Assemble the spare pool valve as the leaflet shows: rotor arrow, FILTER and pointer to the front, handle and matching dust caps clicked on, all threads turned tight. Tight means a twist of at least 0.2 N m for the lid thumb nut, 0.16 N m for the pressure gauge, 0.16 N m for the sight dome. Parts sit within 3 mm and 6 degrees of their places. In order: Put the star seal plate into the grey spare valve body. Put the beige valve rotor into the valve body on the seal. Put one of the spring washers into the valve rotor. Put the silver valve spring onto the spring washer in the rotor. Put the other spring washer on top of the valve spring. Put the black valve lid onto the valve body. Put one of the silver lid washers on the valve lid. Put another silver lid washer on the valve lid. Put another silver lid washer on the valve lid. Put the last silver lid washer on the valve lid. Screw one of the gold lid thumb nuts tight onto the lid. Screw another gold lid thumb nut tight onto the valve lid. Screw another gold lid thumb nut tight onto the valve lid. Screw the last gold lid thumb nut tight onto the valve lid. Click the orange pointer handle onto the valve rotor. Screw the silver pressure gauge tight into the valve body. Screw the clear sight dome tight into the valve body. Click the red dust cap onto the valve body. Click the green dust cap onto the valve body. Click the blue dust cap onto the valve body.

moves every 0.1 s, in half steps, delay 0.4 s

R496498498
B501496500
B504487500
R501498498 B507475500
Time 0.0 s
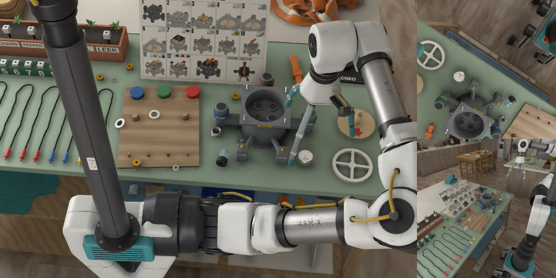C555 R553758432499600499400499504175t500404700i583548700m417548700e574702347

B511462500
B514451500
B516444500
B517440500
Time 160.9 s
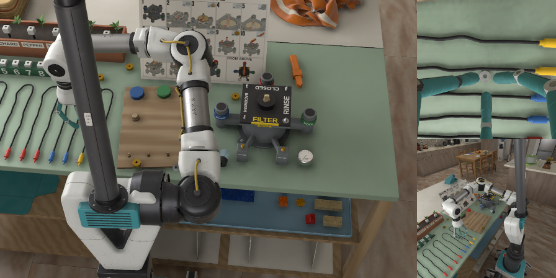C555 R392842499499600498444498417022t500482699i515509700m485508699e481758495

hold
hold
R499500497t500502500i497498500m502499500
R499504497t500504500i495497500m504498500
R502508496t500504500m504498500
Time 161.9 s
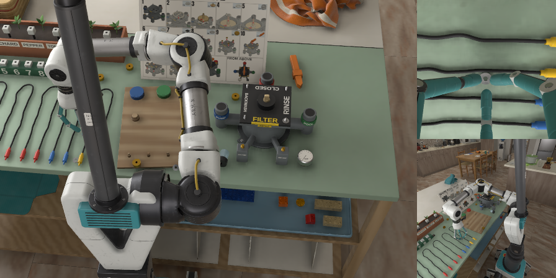C555 R392845499499600498444498417011t500487699i509506700m490506699e481760496

R497512496
R499508497m498501501
R499498497
hold
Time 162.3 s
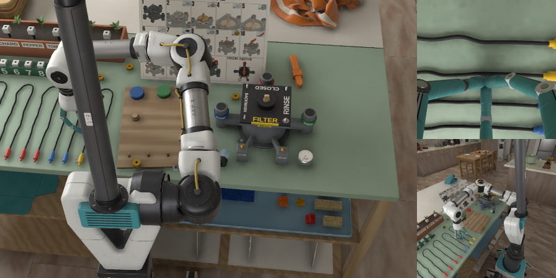C555 R392847499499600498444498417005t500491699i507504699m493504699e481761496

R498498499
hold
Rm499501501
hold
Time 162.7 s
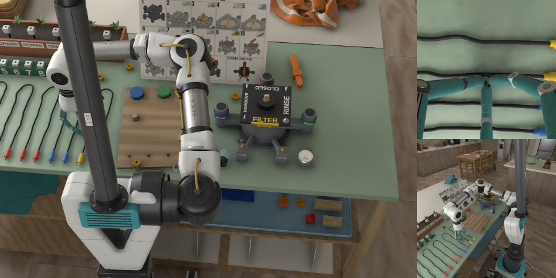C555 R392847499499600498444498417007t500490699i508505700m492505699e481761496

Rt500499500i501500500m498501501
Rt500495500i505502500m493504501
R498502499m492504501
hold
R499502497m499500499
Ri502502500m502499499
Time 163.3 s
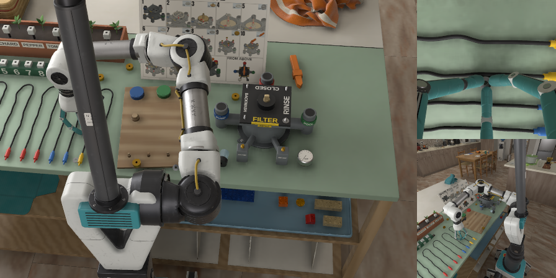C555 R392847499499600498444498417010t500488699i510506700m491506700e481761496

Rt500498501
Ri503502501
hold
Rt500498501
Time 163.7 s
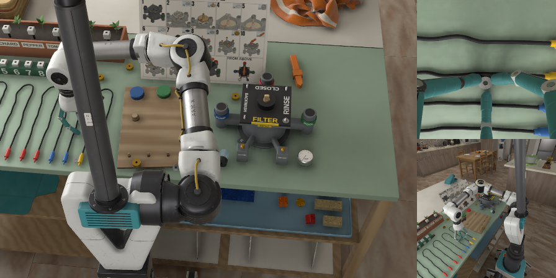C555 R392847499499600498444498417017t500486699i512506699m485508699e481761496

Rt500502500i499499500m503499500
Rt500504500i497498500m504498500
R498500499t500505500i496498500m504498500
Rt500505500m504497500
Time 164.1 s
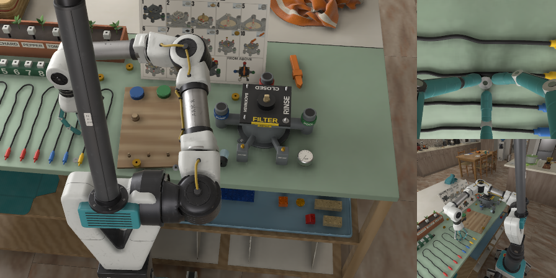C555 R392847499499600498444498417017t500486699i513507699m486508699e481761496

R498498499t500505500i496498500m504497500
Rt500505500i496498500m504497500
Rt500499500i496498500m500499500
Rt500503499i498498499m504498498
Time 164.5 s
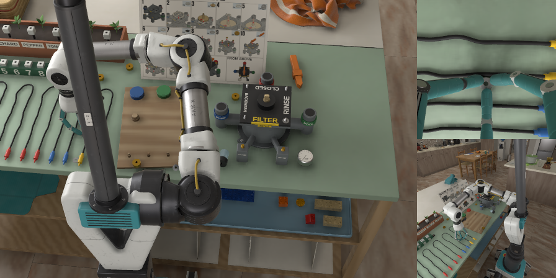C555 R392847499499600498444498417007t500491699i509505699m491506700e481761496

R499498497t500505498i495497498m507496497
R499486497
R499476497
R498476499
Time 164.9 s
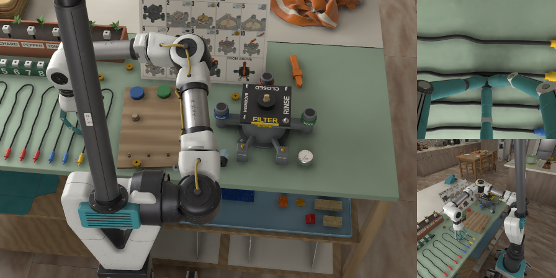C555 R392847499499600498444498417006t500491700i507505700m491505700e481761496

hold
R498494499
hold
hold
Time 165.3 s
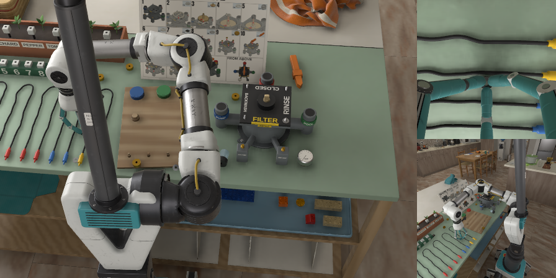C555 R392845499499600498444498417006t500492700i508505700m491506700e481760496

R501482498
R505466498
R515450496
R531448495
R556448494500502500500
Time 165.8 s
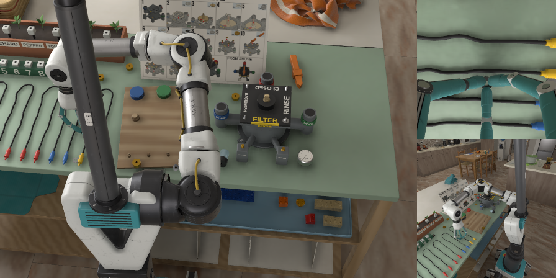C555 R392844499499600498444498417006t500492700i508505700m491506700e481760496

R581448493
R603450490501502498500
R612452490
R619454489
